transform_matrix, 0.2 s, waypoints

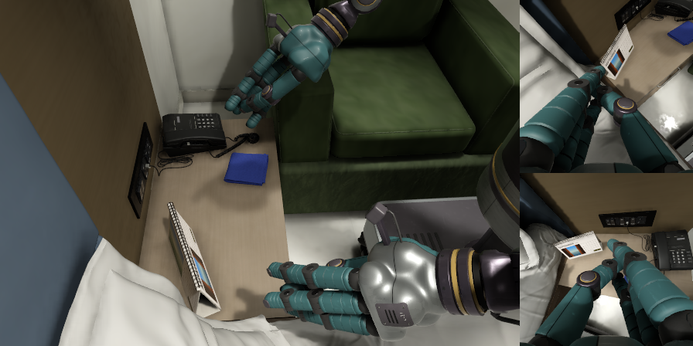R 696 -242 302, 72 31 -62, 20 -95 -25, 0, tips 0 29 227, 37 14 249, 0 51 253, -37 14 249. L 627 189 278, 75 -30 -59, -57 -74 -34, 0, tips 0 -25 229, 37 -14 249, 0 -47 253, -37 -14 249. Camera 708 462 893, -3 -65 -76, -100 5 -1
right matrix: 0.667 0.195 0.720 0.696 -0.060 -0.948 0.313 -0.242 0.743 -0.251 -0.620 0.302; gripper: 0.000; thumb: 0.000 0.029 0.227; index: 0.037 0.014 0.249; middle: 0.000 0.051 0.253; ring: -0.037 0.014 0.249
left matrix: 0.337 -0.573 0.747 0.627 -0.597 -0.744 -0.301 0.189 0.728 -0.345 -0.593 0.278; gripper: 0.000; thumb: 0.000 -0.025 0.229; index: 0.037 -0.014 0.249; middle: 0.000 -0.047 0.253; ring: -0.037 -0.014 0.249

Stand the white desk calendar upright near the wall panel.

right matrix: 0.650 0.251 0.717 0.720 -0.005 -0.943 0.334 -0.224 0.760 -0.221 -0.612 0.288; thumb: 0.000 0.054 0.205; index: 0.037 0.015 0.249; middle: 0.000 0.035 0.252; ring: -0.037 0.015 0.249
left matrix: 0.414 -0.443 0.795 0.642 -0.518 -0.833 -0.194 0.176 0.748 -0.332 -0.575 0.282; thumb: 0.000 -0.054 0.205; middle: 0.000 -0.022 0.251
